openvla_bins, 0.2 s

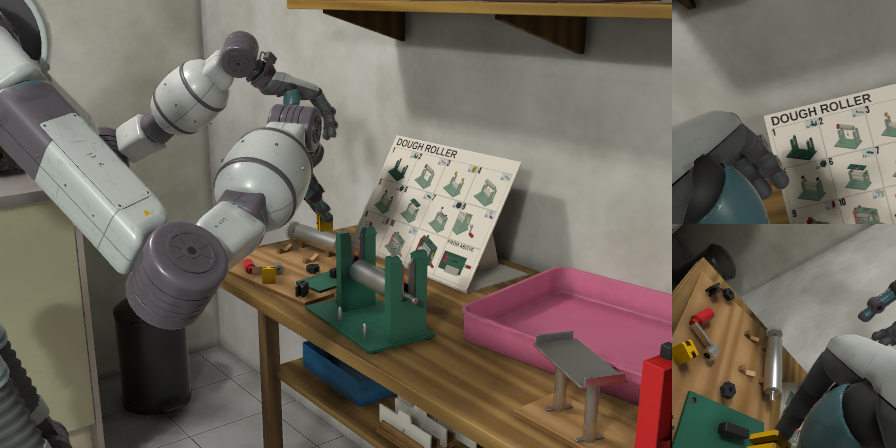R -27 -26 1662, 46 77 44, -31 -32 89, 3, tips 21 41 153, 24 73 155, 9 55 79. L -49 -207 1906, 31 95 9, -72 30 -62, 72, tips 21 -12 153, 29 -104 154, 6 -105 154. Camera 1433, -1 -96 -28

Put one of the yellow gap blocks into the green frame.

146 117 100 128 115 123 0 128 128 128 128 128 128 128 128 128 128 128 128 128 128 128 154 128 128 128 128 128 128 128 128 128
